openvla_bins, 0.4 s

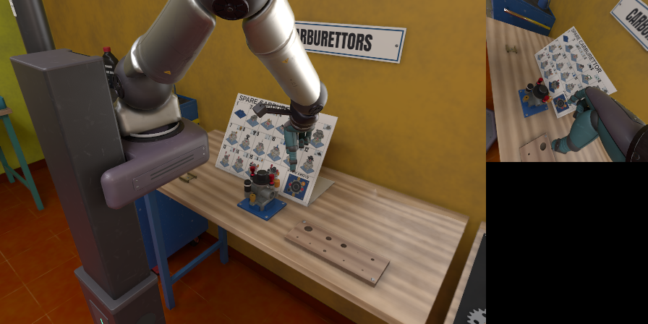R 128 -12 892, 3 87 49, 1 -49 87, 55, tips 15 -1 124, 15 94 126, 6 44 74, -10 40 66, -22 39 59. Base. Camera 657, -2 -87 -48

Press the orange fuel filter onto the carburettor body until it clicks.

done
